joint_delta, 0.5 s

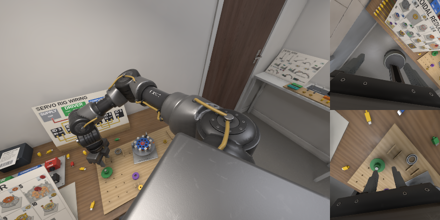R joints 83 25 -109 89 -68 -6 -50, 527 -205 103, 0 0 -100, 40 -91 0, 38. L joints 132 40 -122 96 -84 30 139, 521 359 445, 0 0 -100, 0 -100 0, 110. Torso joints 849. Base. Head -60 42. Camera 92 -73 752, 37 -64 -67, -87 -50 0

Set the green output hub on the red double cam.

R472411496372515520470500 L500500500499500500500500 B500500500
